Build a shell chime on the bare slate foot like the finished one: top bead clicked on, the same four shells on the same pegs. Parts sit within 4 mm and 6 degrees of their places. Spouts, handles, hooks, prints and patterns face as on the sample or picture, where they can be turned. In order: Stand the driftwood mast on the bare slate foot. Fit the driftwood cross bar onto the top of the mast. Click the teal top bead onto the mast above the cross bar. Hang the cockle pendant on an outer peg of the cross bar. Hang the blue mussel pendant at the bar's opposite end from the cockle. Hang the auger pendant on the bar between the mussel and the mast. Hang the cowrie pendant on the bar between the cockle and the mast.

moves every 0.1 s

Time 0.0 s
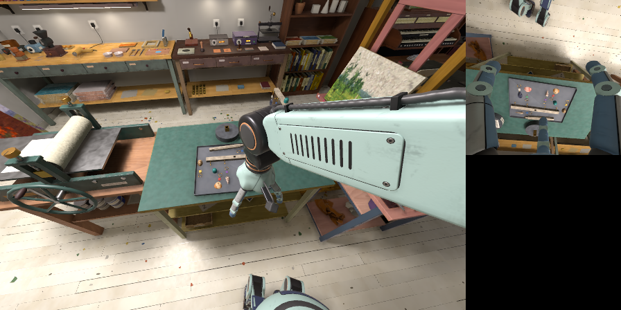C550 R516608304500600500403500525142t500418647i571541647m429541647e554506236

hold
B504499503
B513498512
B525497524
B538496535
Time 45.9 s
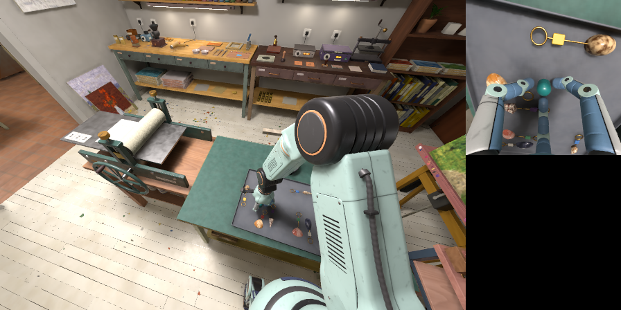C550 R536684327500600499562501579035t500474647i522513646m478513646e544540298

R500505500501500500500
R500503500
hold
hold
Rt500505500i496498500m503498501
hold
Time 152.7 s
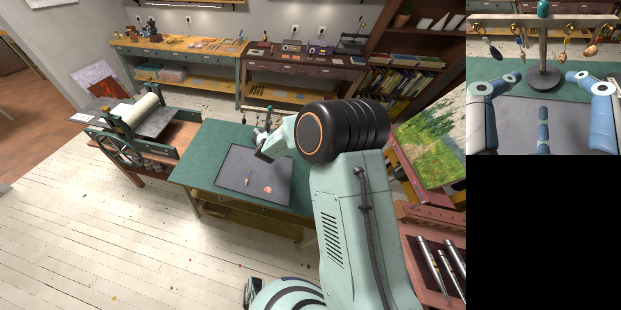C550 R547643404520547586579544458080t500452647i542524647m458524647e545543300

done
